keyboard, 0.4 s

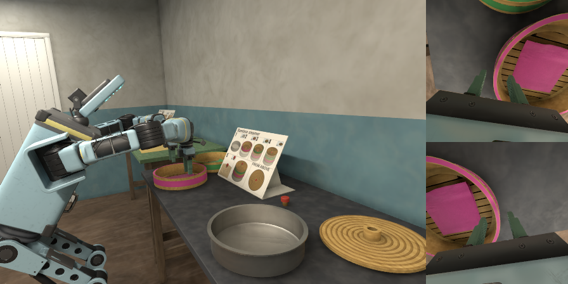R -143 367 1225, 0 100 0, 43 0 -91, 45. L -262 367 1476, 0 100 0, 42 0 -91, 46. Base. Camera 1267, -1 18 98, 100 6 0

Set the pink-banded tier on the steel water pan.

R> f42 s1 L> f43 s1
